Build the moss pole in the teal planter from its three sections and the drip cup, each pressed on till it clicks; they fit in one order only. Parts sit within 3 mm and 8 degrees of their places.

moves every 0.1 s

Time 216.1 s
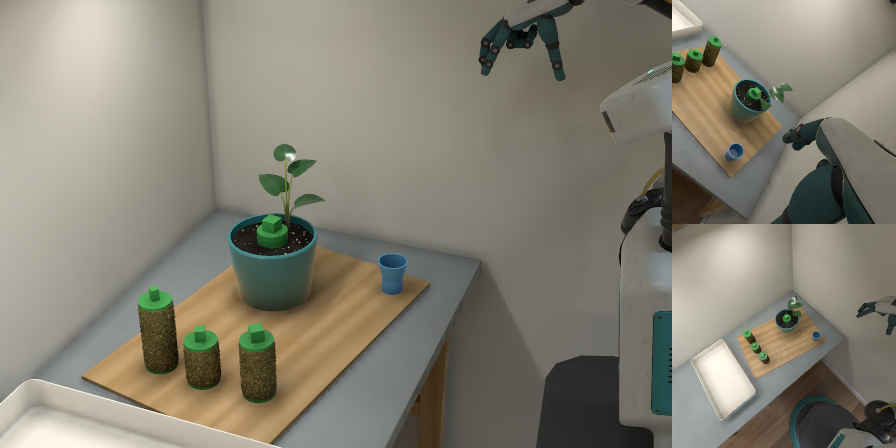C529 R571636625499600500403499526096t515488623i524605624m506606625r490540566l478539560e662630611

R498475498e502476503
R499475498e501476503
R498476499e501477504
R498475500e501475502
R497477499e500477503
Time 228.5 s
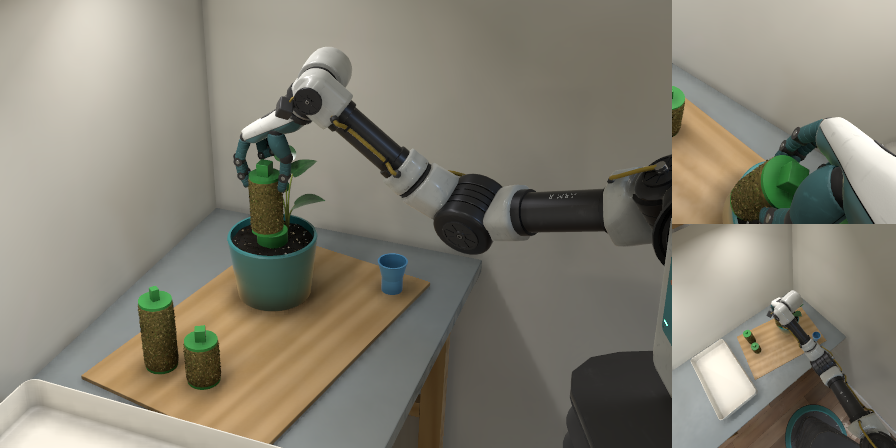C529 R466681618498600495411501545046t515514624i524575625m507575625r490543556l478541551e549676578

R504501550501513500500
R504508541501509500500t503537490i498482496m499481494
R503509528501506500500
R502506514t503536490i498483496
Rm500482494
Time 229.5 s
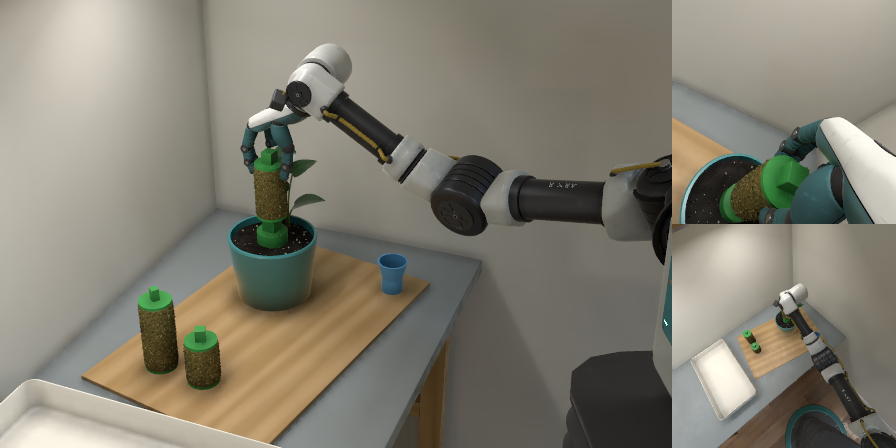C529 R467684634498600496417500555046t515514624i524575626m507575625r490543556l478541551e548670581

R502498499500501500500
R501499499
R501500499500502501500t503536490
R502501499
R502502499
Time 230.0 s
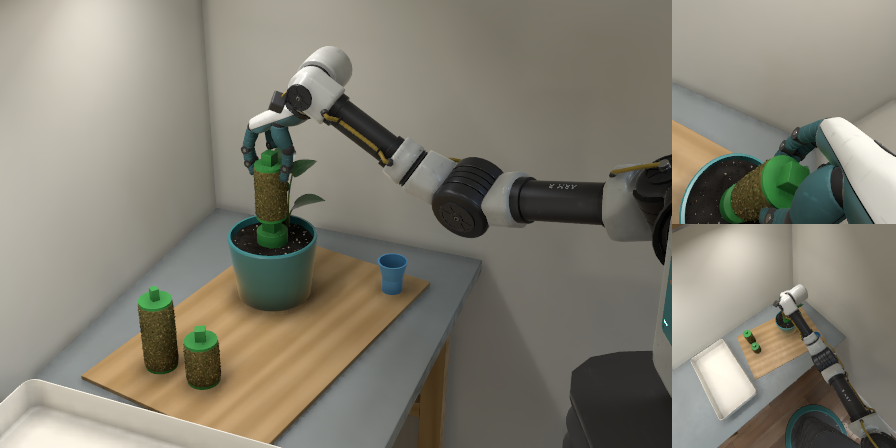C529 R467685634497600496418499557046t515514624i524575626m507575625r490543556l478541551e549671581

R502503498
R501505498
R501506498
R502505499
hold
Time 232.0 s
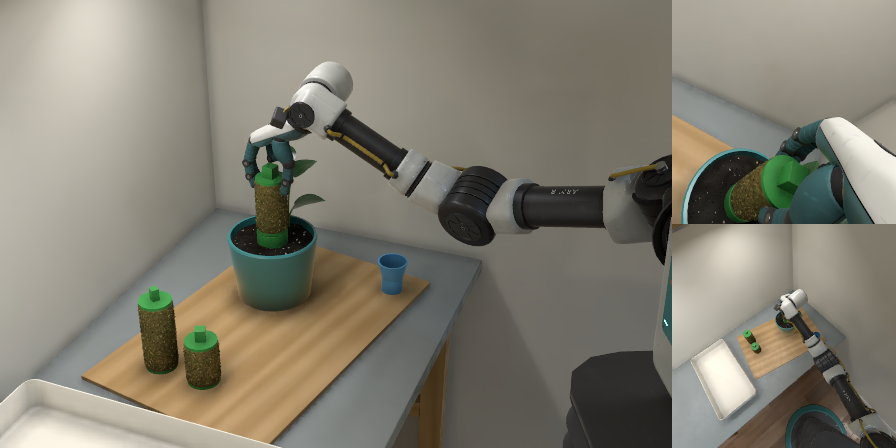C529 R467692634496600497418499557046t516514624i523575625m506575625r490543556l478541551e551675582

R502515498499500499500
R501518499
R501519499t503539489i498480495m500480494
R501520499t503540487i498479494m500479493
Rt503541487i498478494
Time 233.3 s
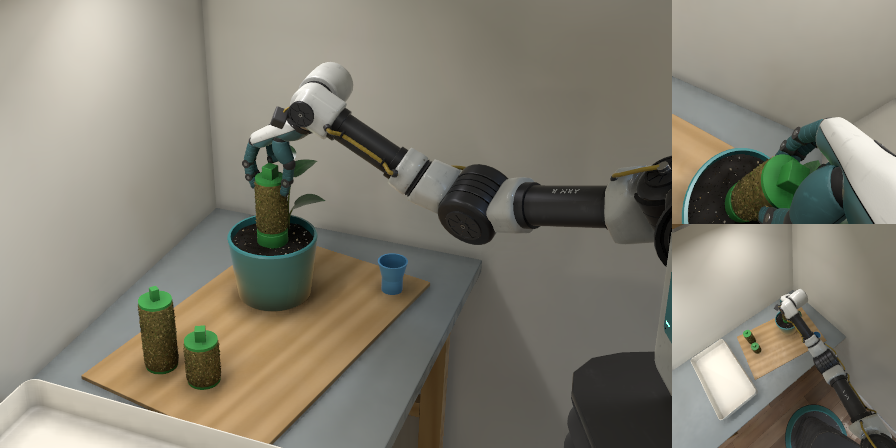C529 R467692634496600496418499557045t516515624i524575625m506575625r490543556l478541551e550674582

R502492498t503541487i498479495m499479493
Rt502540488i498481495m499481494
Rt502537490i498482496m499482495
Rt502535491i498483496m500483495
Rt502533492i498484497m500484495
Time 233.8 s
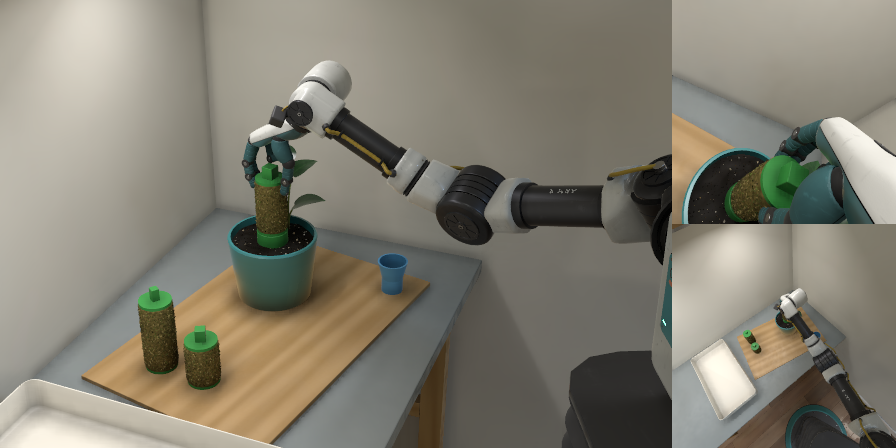C529 R467692634497600496418500557046t516514624i524574625m506575625r490543556l478541551e551674582

Rt501525495i498488497m500488496
R502495498t500509499i499496499m500496499
R502497498t500499500i500501500m500501500
R502498498t500497500i500503500m500503500
R503497498t500496499i500505500m500505500
R502490498t500486499i500516499m500516499r500498504l500499504
R502480499t499488500i500517500m500517500l500499503
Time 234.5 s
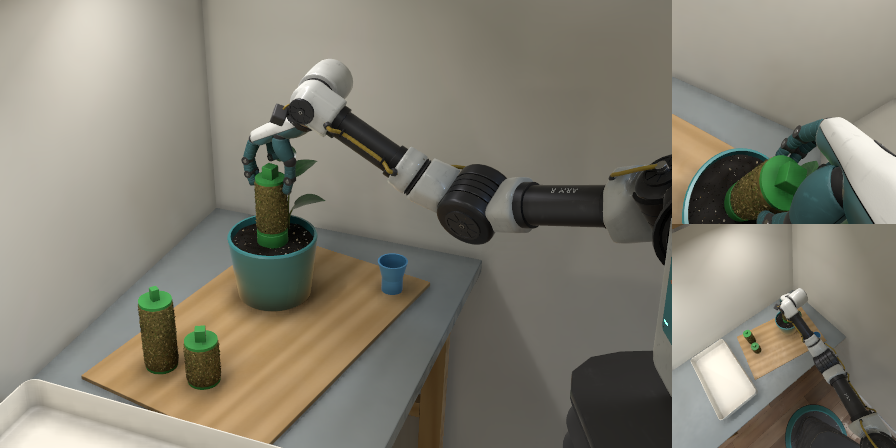C529 R467690634497600496418500557059t516508624i524582625m506582626r490543556l478541551e550674582

R502469500t499492500i500511500m500511500r500498507l501498506
R502464499t499499500m500503500r500499504l500500503
R502465499i500499500m500499500r500500504l500500503
R502473499t500501500r500500502l500500502
R502485499r500500502
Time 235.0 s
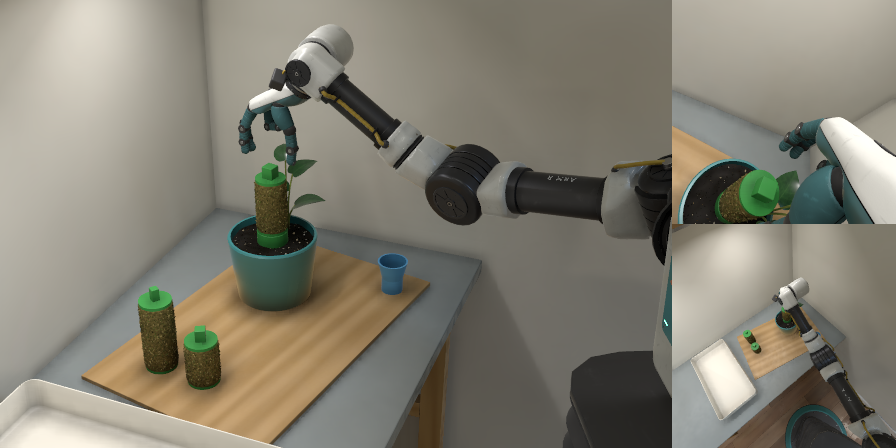C529 R467675634497600496418500557077t515500624i524593625m506593626r490541564l478540557e546664580

R502493499r500500502
Rt500501500l500500501
Rr500499501
Rr500499501
R500499493500501501500l501500501
R496501484499504501500l501499501
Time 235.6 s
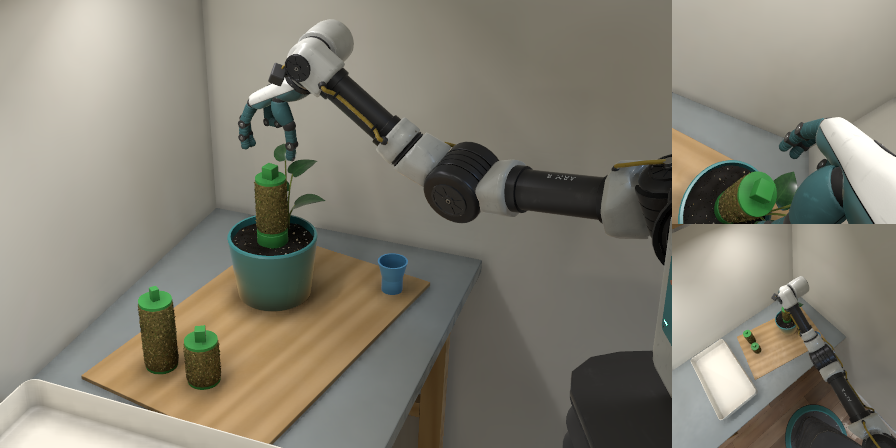C529 R467674633496600495419500558076t515501624i524593625m506593626r490540566l479540559e545664580

R491505474497509502500
R488508467495513503500
R487512463495516504500
R486514461495517504500
R486518460495518505500
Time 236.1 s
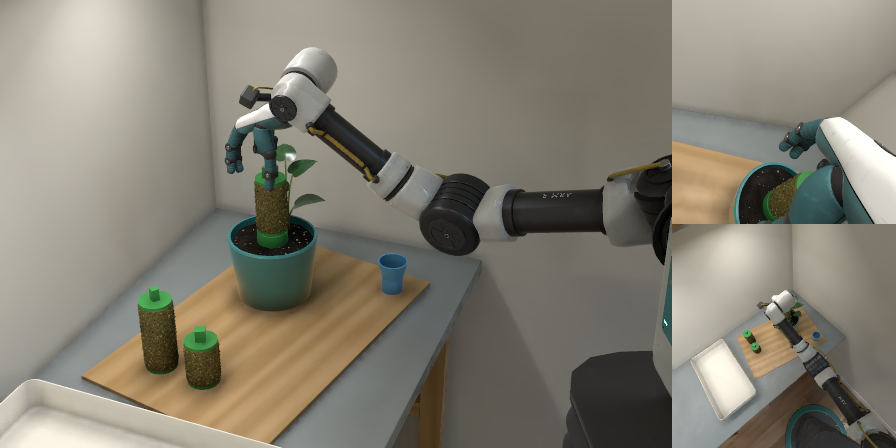C529 R460680616489599489435501576076t515501624i524593625m506593626r490540566l479539560e543673572

R487521459495518506500
R488525458495517506500
R489527457496517506500
R490529457496517507500
R491530457497517508500
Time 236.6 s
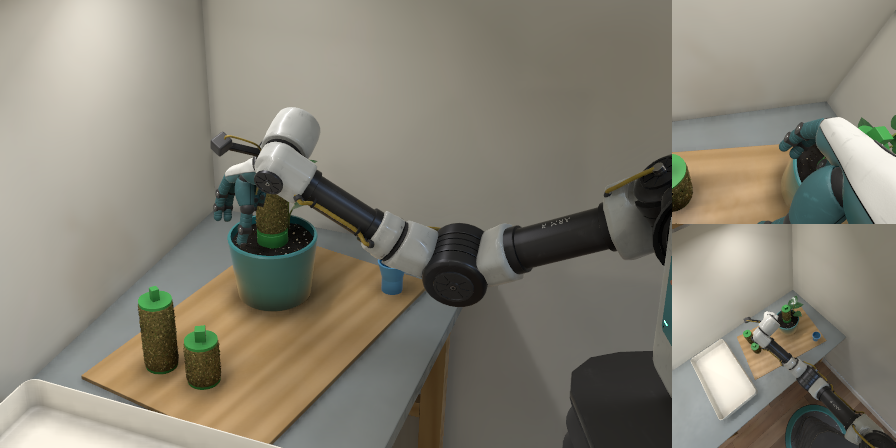C529 R454694596474596488461501592076t515501624i524593625m506593626r490540566l479539560e542687558

R492529459498517508500
R493528462498517508500
R494527463498517508500
R495526465499517508500
R495524467500517508500
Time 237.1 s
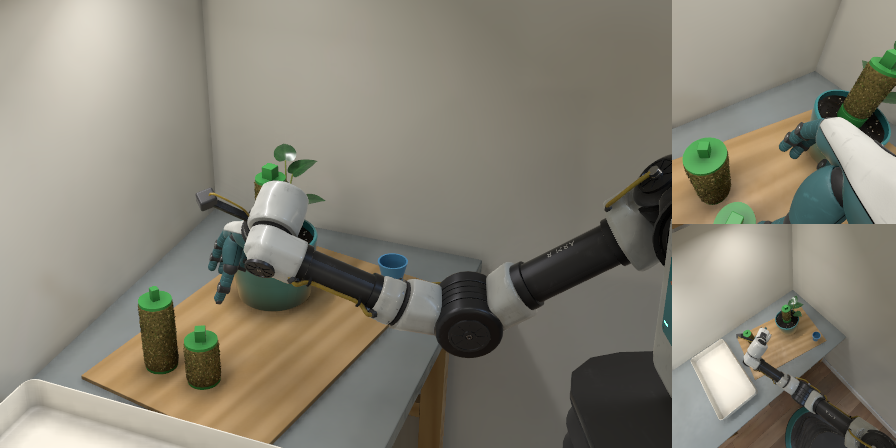C529 R450708578459591495489501599076t515501624i524593625m506593626r490540566l479539560e544697541

R494523469500516508500
R495520474500514507500
R496517480500511505500
R498511488501507503500
hold
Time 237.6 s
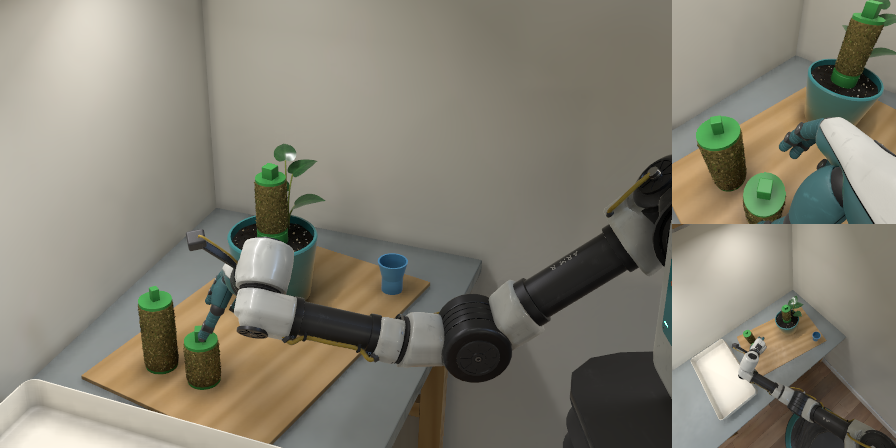C529 R447717568450587505509500600076t515501624i524593625m506593626r490540566l479539560e545699530

hold
R501498499
hold
R500500499t500503500i500497500m500497500
R499508499t500508501r500500499l500500499
R497517500t500503500r499500500l500501500
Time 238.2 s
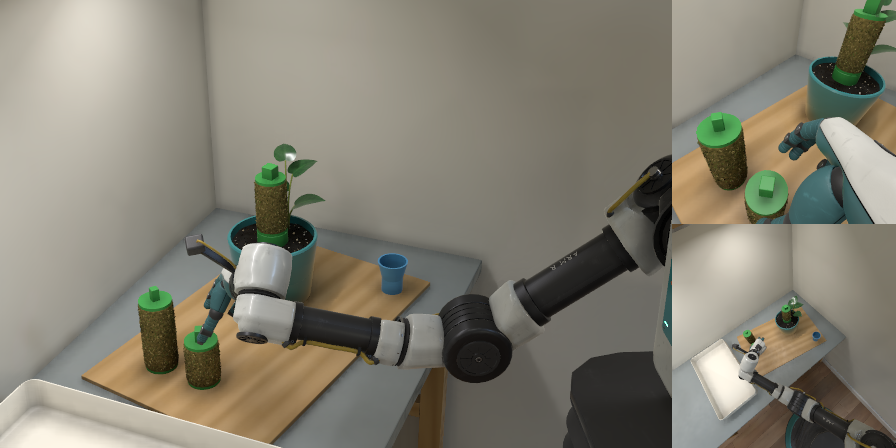C529 R446719568450587505509500600072t515504624i524590625m506591626r490540566l479539560e545699529

R495525501
R493529501t500498500
R494527500
R496520500l500499500
R498510500
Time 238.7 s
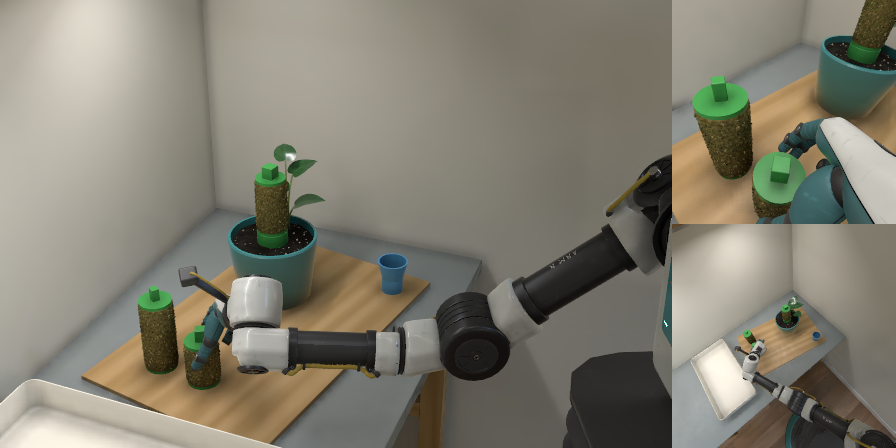C529 R443732568451587505509500600070t515504625i524590625m506590626r490540566l479539560e545698530

hold
hold
hold
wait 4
R501497500t500511500i500488500m500488500
hold
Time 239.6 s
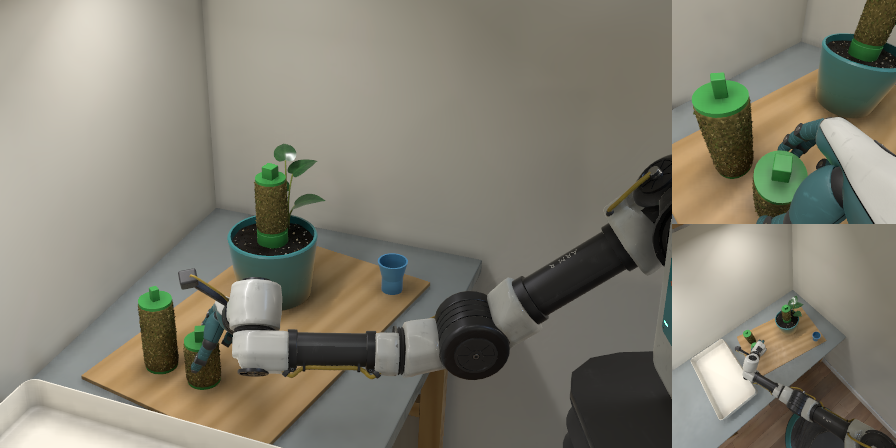C529 R443733569450587505509500600060t515509625i524584626m506584626r490540566l478539560e544698530

Rt500511500i500488500m500488500
R501498499t500510500i500489500m500489500
Rt500497500i500498500m500500499
Rt501514498i499494499m500493498r500501499l501501499
Rt503532492i498487497m500486495r501500497l501500497
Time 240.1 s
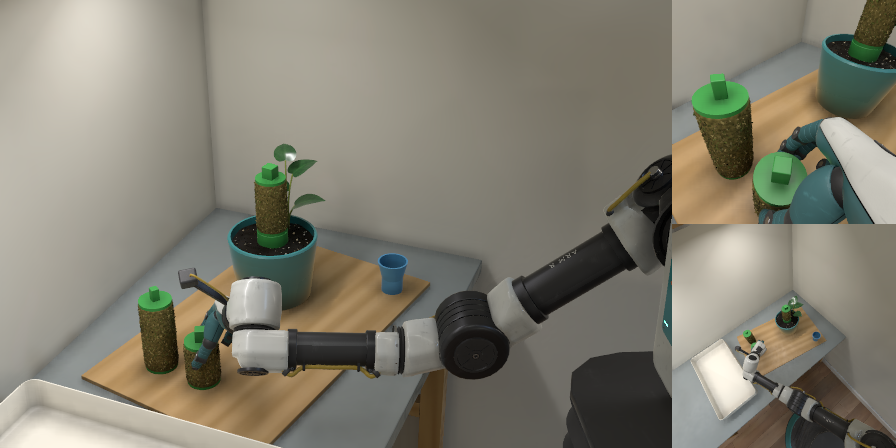C529 R443733569450587504509500600048t515514625i524576625m506577625r490540566l479539559e544698530

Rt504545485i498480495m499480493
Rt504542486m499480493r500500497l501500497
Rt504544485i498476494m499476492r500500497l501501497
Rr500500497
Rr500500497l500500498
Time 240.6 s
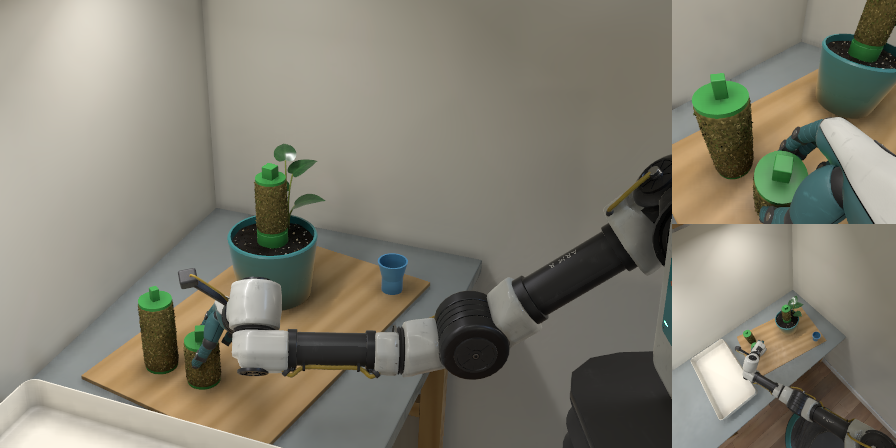C529 R443733569450587504509500600045t516516625i524575625m506577625r490540561l479540555e544698530

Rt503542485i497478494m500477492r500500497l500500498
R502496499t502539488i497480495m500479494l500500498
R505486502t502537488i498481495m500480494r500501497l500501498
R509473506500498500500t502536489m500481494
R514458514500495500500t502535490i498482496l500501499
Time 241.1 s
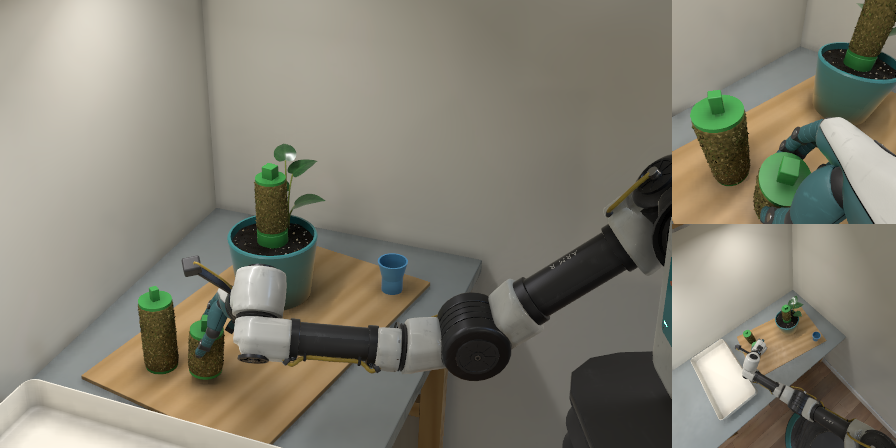C529 R445727570450587504507500600045t514515624i525574625m507577625r491541557l479541552e545699531

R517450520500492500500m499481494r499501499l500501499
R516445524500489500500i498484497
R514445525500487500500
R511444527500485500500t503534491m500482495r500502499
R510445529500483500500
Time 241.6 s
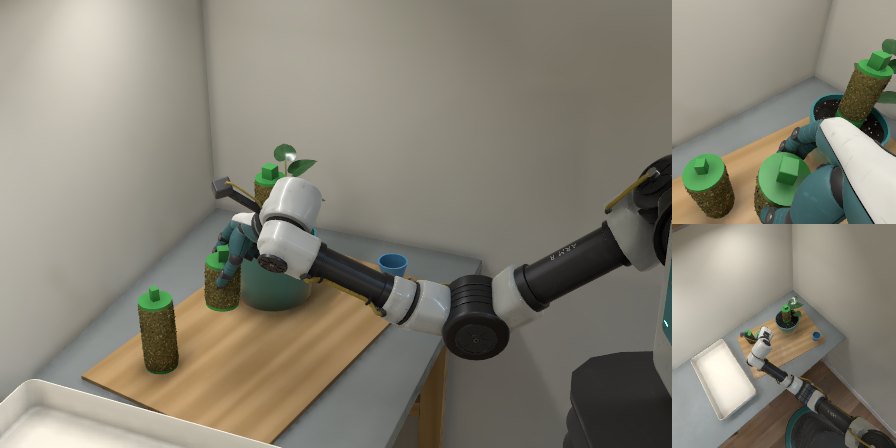C529 R451704581450587494489500599045t514515624i525574625m506577625r490542556l478541551e547700543

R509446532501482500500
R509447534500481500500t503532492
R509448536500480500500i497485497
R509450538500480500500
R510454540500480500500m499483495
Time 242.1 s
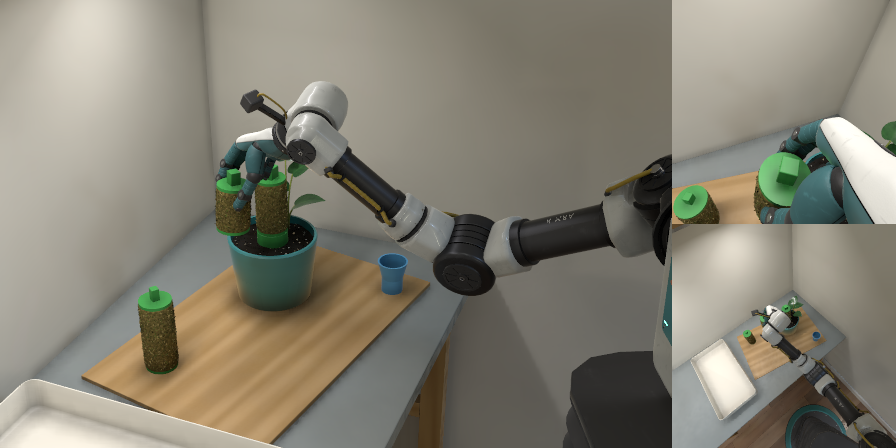C529 R455676601456587477454500589045t514515624i524574626m506577626r490543556l478541551e547688567

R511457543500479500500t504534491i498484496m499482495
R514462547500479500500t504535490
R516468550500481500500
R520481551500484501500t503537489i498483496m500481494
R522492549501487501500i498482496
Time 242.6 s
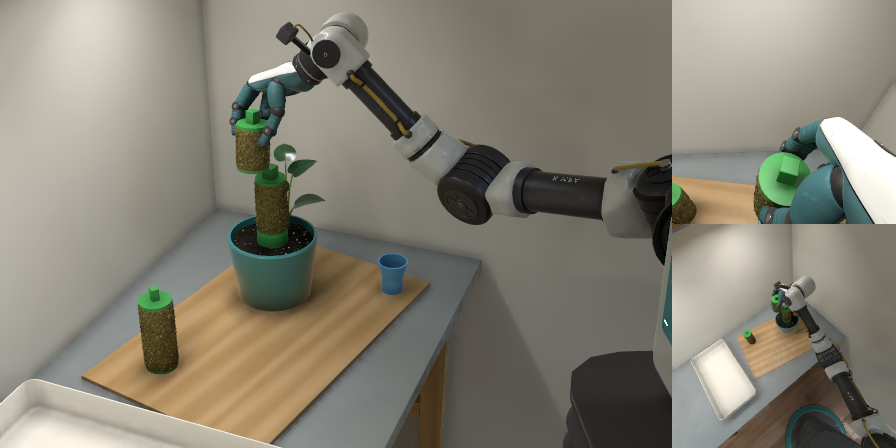C529 R461663622465587465429500571045t515515624i524574625m505576626r490543556l478541551e551667585

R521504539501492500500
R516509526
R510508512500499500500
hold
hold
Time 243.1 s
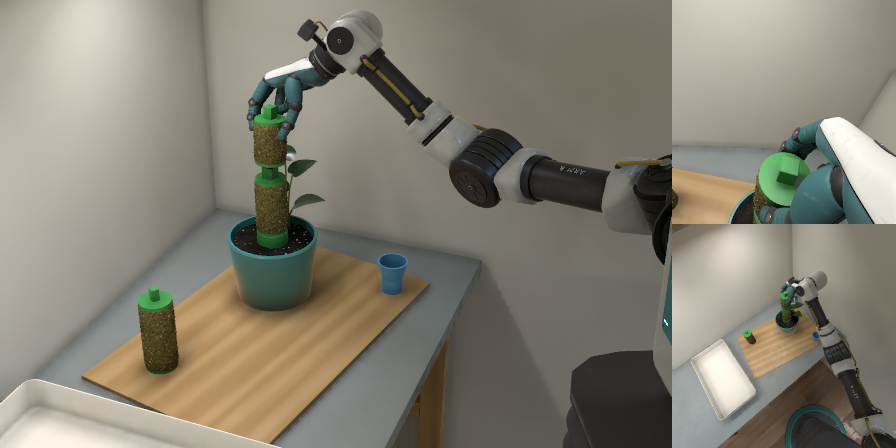C529 R467666635468587463424500565045t515515624i523574625m505576626r490543556l478541551e556663591

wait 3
R502498498
Rt502536490i498483496
R502498498
R502498498
hold
hold
R500499496504496499500
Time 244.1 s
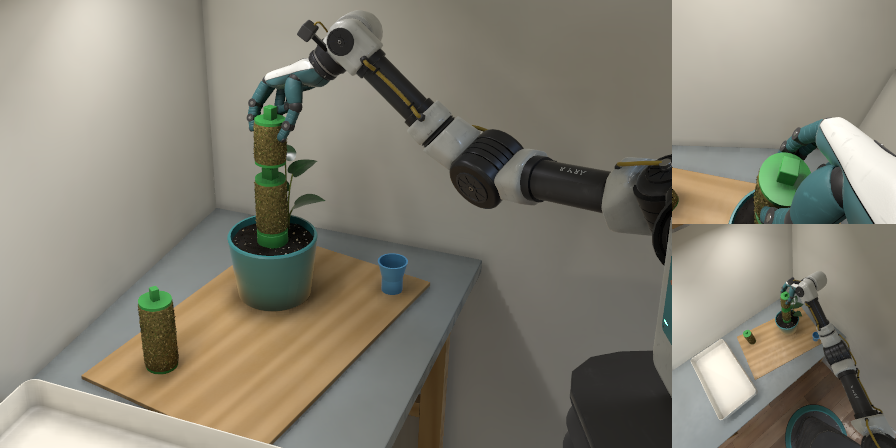C529 R467666634468587463424500565045t515515624i523574625m505576626r490543556l478541551e556664592

R498499495507492497500
R498500495506493498500
R500501497503497499500
R502503498
R503503499
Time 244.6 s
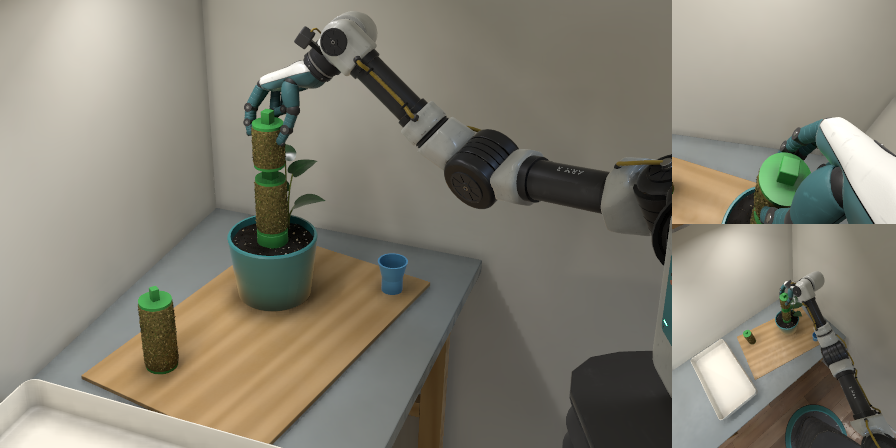C529 R467667633473590467419498559045t515515624i523574625m505576626r490543556l478541551e554663590

R502505499
R502506499
R502504498
R502501498
hold
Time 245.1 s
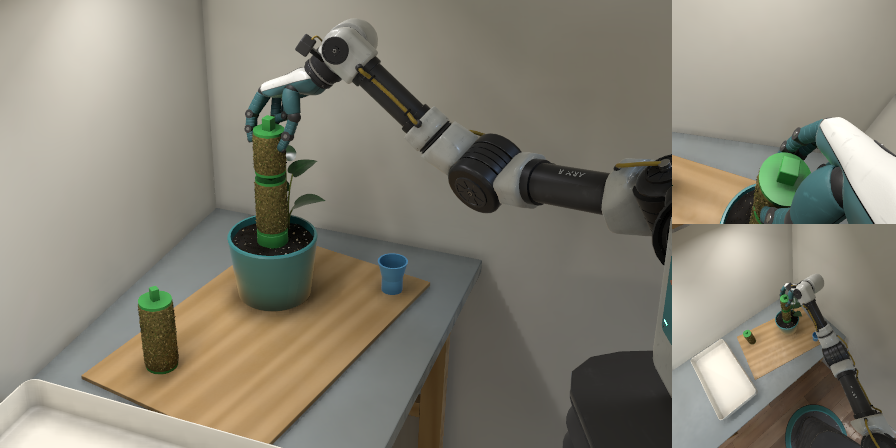C529 R467670634473590467419498559045t515515624i523574625m505576626r490543556l478541551e556665591

hold
R501503498
R501508498
R502512499
R502513499
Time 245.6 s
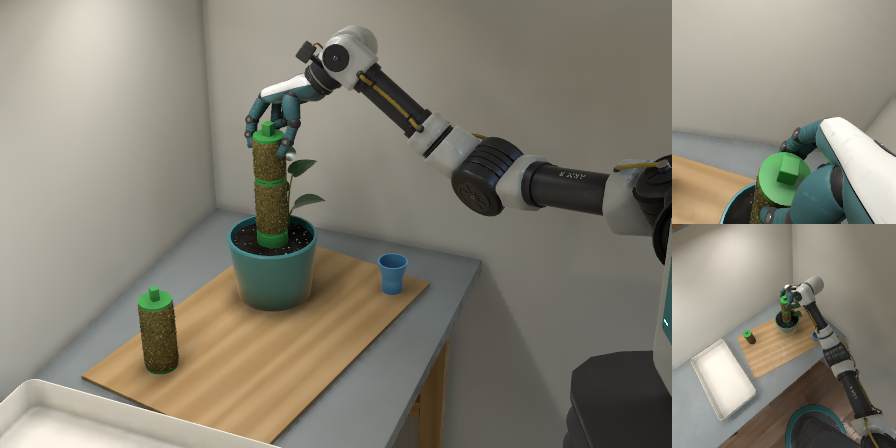C529 R467673634472590467419497559045t515515624i523574625m506576625r490543556l478541551e557667591

R502515498
R501518498
R500518499t503537489i498481495m500480494
R500518499t503540487i498478495m500478493
Rt503542485i497477494m499476492
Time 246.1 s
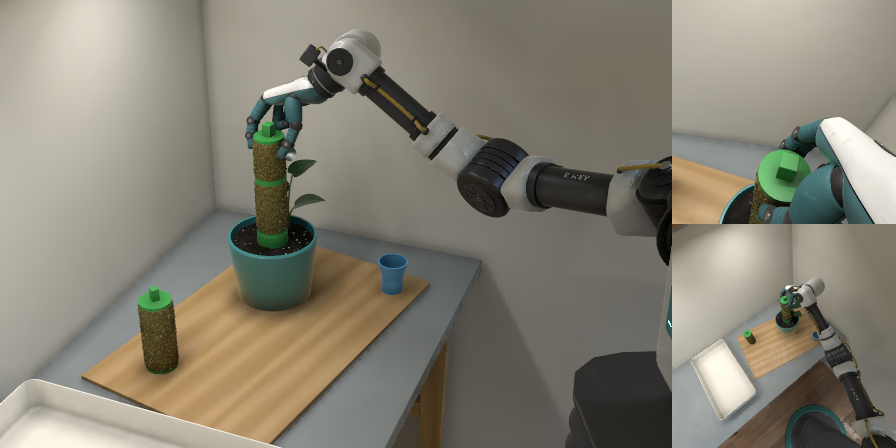C529 R467674634471590467419495559045t518517624i525576625m507577625r490543556l478541551e558668592

R499518498
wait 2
R499508498
R499499498
R499495498t502541486i497477494m499477492
R500493498t502540487i498479495m500478493
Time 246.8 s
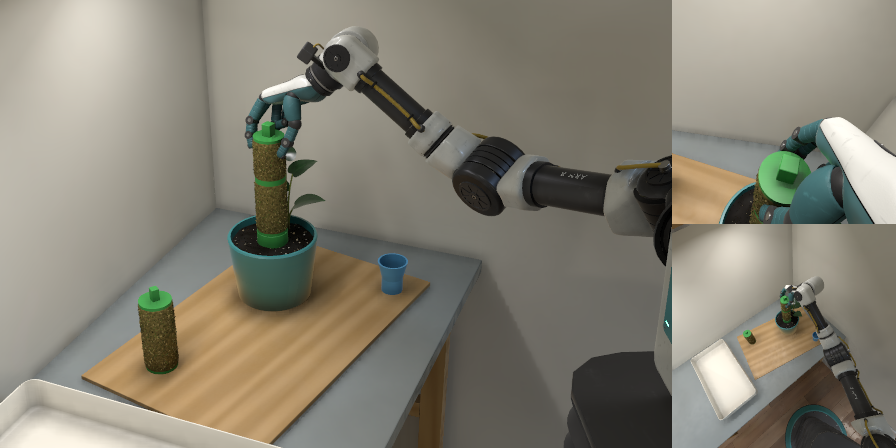C529 R467673634473590466419497558045t516516624i524575625m506577625r490543556l478541551e557667591

R501493497t503539488i498481495m500480493
Rt503537489i498482496m500481494
Rt503535491i498484497m500482495
Rt503533491m500483495
Rt504532492i498485497
R502495498t502517498i499493499m500492498
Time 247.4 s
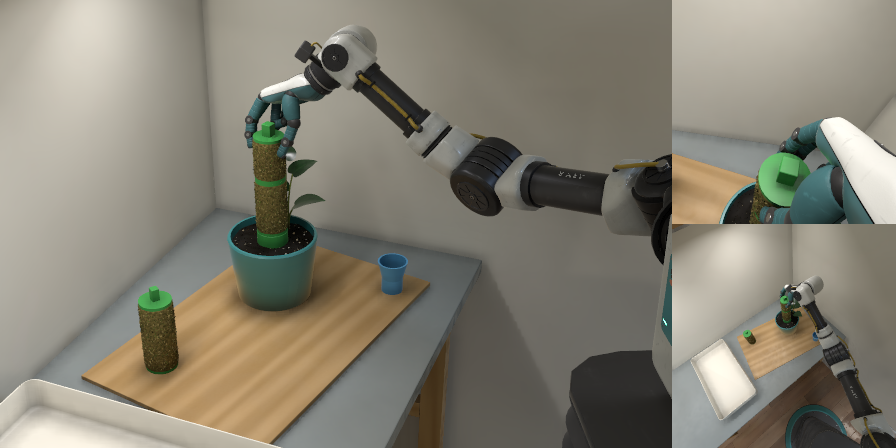C529 R467673634473590467419498559045t515515624i524574626m506576625r490543556l478541551e557667591

R502497498t500501500i500500499m500499500
R502498498t500498500i500502500m500502500
Rt500497500i500504500m500504500
R503494499t501491499i500510500m500510499r500499502l500499501
R505486502t501484499i500518500m500519499r500497503l501497503
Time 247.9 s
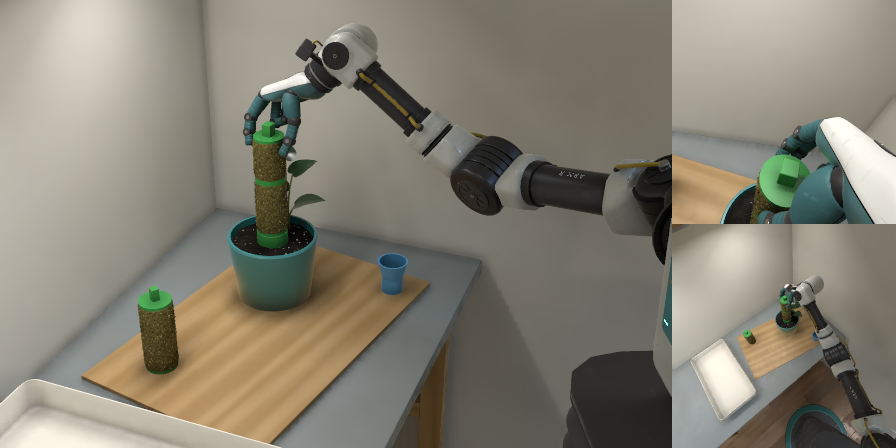C529 R467672633473590467419497559055t515510624i524579626m506581626r490543556l478541551e557666591

R507476505t500489500i500514500m501513500r500498506l500498505
R508468506t500495500m501506500r500499504l500499503
R508467505t500501500m500499500r500500503l500500502
R507471504t500502500m500498500r500500502l500501503
R505480502r500500502
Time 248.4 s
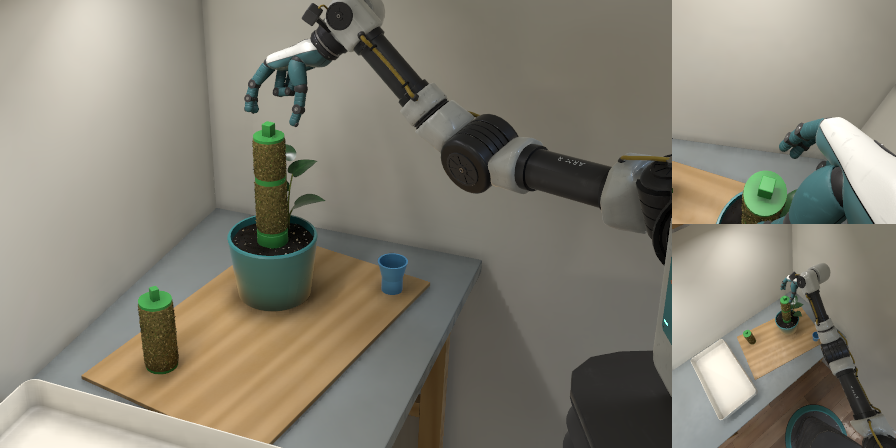C529 R469659637473590466419498559077t515501624i524593626m506593625r490540562l478539556e552656590

R503490500r500500502
R502496499r500500502l501500502
R502498499r500500502
Rr500500502
R501498497l500499501
R494499489
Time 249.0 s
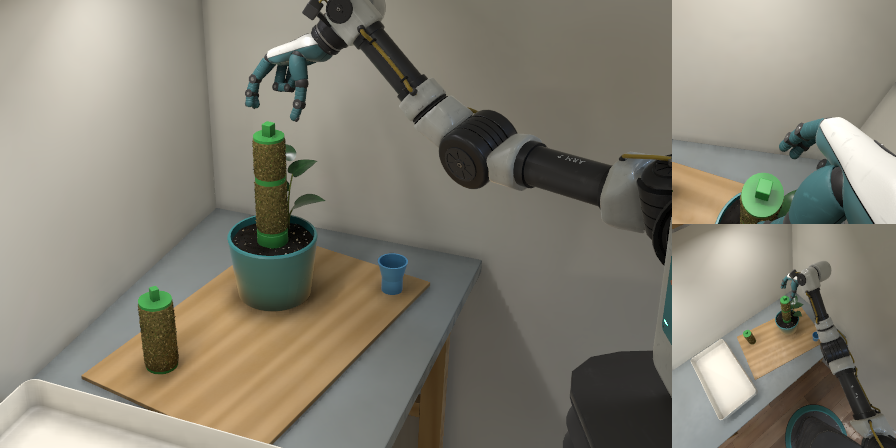C529 R470657637473590467419498559077t515501624i524593626m506592625r490540566l479539559e552654589

R484500480501499500500
R473501469502499500500
R467502462502500501500
R464507459500501503500
R465512459498503504500
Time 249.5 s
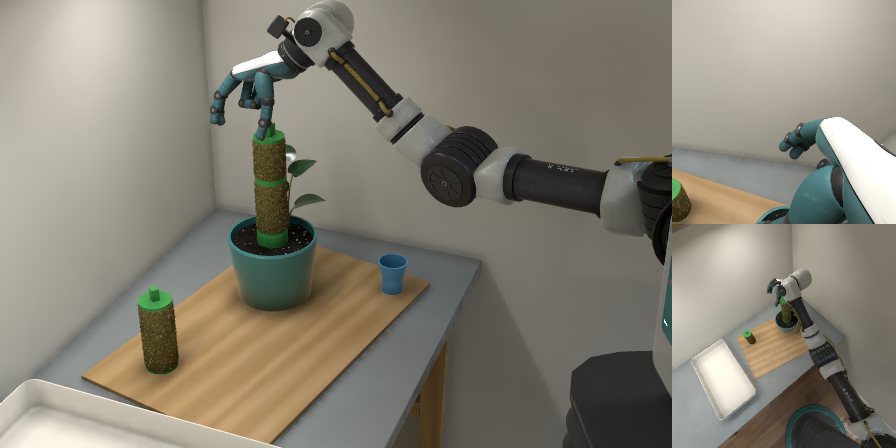C529 R456659623472590468419496559077t515501624i524593626m506592625r490540566l478539560e544657580

R469519461495506506500
R473527463492509508500
R478535466490510509500i500499500
R481540466489510510500
R484543468489509510500
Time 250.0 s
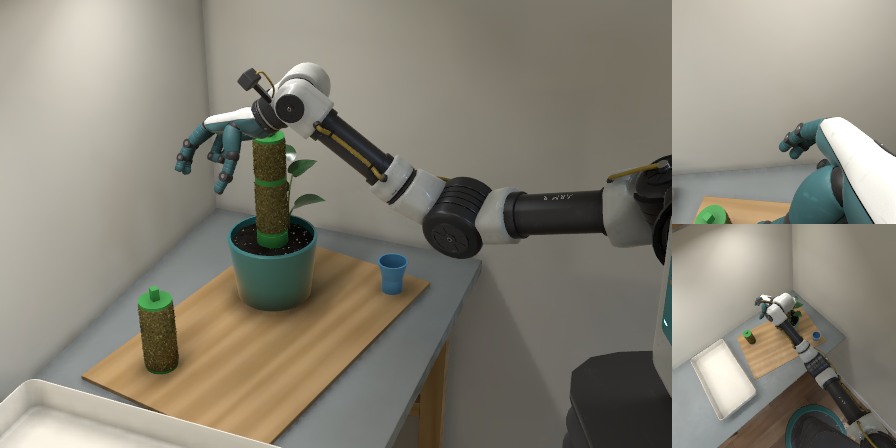C529 R441676603454580461430495571076t515501624i524592626m506592625r490540566l478539560e544675573

R485544468489508510500
R485545470489508510500
R485545469489507509500
R486544470491506508500
R487541472492506507500
